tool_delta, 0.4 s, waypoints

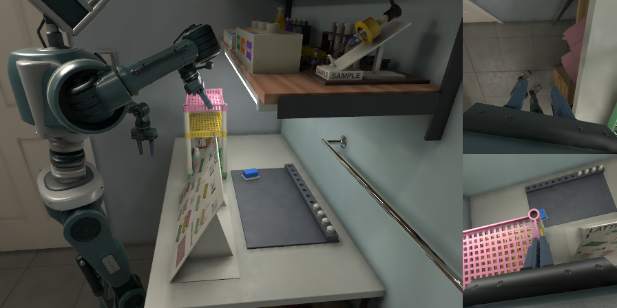R -84 330 1114, 50 86 6, 10 1 -99, 3. L -402 608 1266, 0 100 0, 99 0 -16, 46. Base. Camera 670, 0 44 90, 100 0 0

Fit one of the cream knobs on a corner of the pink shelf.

R501500499501499500519 L500500500 B500500500
